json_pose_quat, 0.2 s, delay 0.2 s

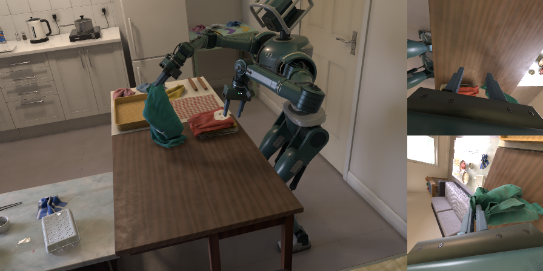R 643 32 1092, 74 22 -64, -45 -54 -71, 7. L 343 282 1013, 27 -6 -96, 96 11 27, 50. Base. Camera 579 1619 1656, -7 -88 -48, -99 13 -9
{"right": {"position": [0.643, 0.032, 1.092], "rotation": [0.283, -0.817, 0.387, -0.320], "gripper": 0.007}, "left": {"position": [0.343, 0.282, 1.013], "rotation": [0.122, 0.665, 0.733, 0.071], "gripper": 0.050}, "base": [0.000, 0.000, 0.000]}

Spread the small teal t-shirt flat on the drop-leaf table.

{"right": {"position": [0.634, 0.044, 1.141], "rotation": [0.351, -0.762, 0.445, -0.312], "gripper": 0.006}}
